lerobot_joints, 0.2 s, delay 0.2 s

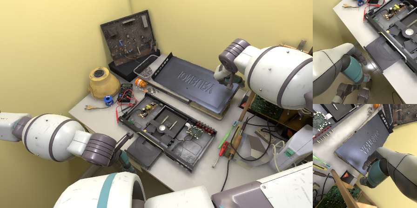R joints -9 94 24 108 63 -59 -22, 615 -656 935, 0 -68 -73, 74 49 -46, 32, tips 21 32 153, 30 84 155, 6 84 155. L joints 97 16 -101 130 56 -94 154, 365 -143 809, -34 -37 -86, -72 -49 49, 36, tips 21 -30 153, 30 -86 154, 6 -87 155. Torso joints 438. Camera 67 -283 1589, 61 -1 -79, -14 -99 -9
{"right_j1.pos": -8.7, "right_j2.pos": 94.1, "right_j3.pos": 23.7, "right_j4.pos": 107.9, "right_j5.pos": 62.9, "right_j6.pos": -59.1, "right_j7.pos": -22.2, "right_grip.pos": 27, "right_thumb_x.pos": 21.3, "right_thumb_y.pos": 31.5, "right_thumb_z.pos": 153.2, "right_index_x.pos": 29.7, "right_index_y.pos": 83.6, "right_index_z.pos": 154.6, "right_middle_x.pos": 5.9, "right_middle_y.pos": 84.1, "right_middle_z.pos": 154.8, "left_j1.pos": 96.8, "left_j2.pos": 16.2, "left_j3.pos": -101.2, "left_j4.pos": 130.4, "left_j5.pos": 55.8, "left_j6.pos": -94.2, "left_j7.pos": 153.8, "left_grip.pos": 30, "left_thumb_x.pos": 21.3, "left_thumb_y.pos": -29.9, "left_thumb_z.pos": 153.2, "left_index_x.pos": 29.7, "left_index_y.pos": -86.1, "left_index_z.pos": 154.4, "left_middle_x.pos": 6.0, "left_middle_y.pos": -86.5, "left_middle_z.pos": 154.6, "t1.pos": 438.0}

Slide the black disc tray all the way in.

{"right_j1.pos": -9.8, "right_j2.pos": 95.4, "right_j3.pos": 23.3, "right_j4.pos": 106.3, "right_j5.pos": 63.7, "right_j6.pos": -57.1, "right_j7.pos": -22.2, "right_grip.pos": 21, "right_thumb_x.pos": 21.3, "right_thumb_y.pos": 35.5, "right_thumb_z.pos": 152.8, "right_index_x.pos": 29.7, "right_index_y.pos": 80.6, "right_index_z.pos": 154.1, "right_middle_x.pos": 5.9, "right_middle_y.pos": 81.1, "right_middle_z.pos": 154.3, "left_j1.pos": 96.7, "left_j2.pos": 15.8, "left_j3.pos": -101.1, "left_j4.pos": 129.3, "left_j5.pos": 55.8, "left_j6.pos": -94.0, "left_j7.pos": 153.2, "left_grip.pos": 31, "left_thumb_x.pos": 21.6, "left_thumb_y.pos": -29.7, "left_thumb_z.pos": 153.4, "left_index_x.pos": 29.6, "left_index_y.pos": -86.4, "left_index_z.pos": 154.4, "left_middle_x.pos": 6.0, "left_middle_y.pos": -86.8, "left_middle_z.pos": 154.1, "t1.pos": 438.0}
